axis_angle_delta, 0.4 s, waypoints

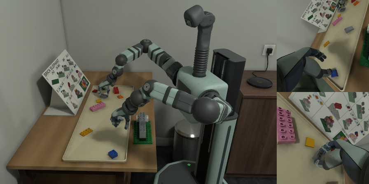R 475 -419 807, -1 0 -100, 84 -54 -1, 27, tips 13 19 104, 20 59 105, 5 58 105, -8 34 54. L 484 101 928, -1 -1 -100, -70 72 0, 35, tips 12 -16 104, 20 -63 105, 6 -63 105, -8 -34 56. Base. Camera 674 980 1586, -26 -84 -48, -96 29 0

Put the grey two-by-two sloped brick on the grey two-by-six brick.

right position: -1.2 5.5 7.0; rotation: 0.01 -0.01 1.00 23.1; gripper: 1.1; thumb: 0.3 2.7 -1.0; index: -0.1 -1.4 -0.4; middle: 0.0 -1.4 -0.6; ring: 0.0 0.0 -0.4
left position: 4.2 4.5 -0.1; rotation: 0.03 -0.05 -1.00 11.1; thumb: 0.0 0.0 0.0; index: 0.0 0.0 0.0; middle: 0.0 0.0 0.0; ring: 0.0 0.0 0.0
base: 0.0 0.0 0.0
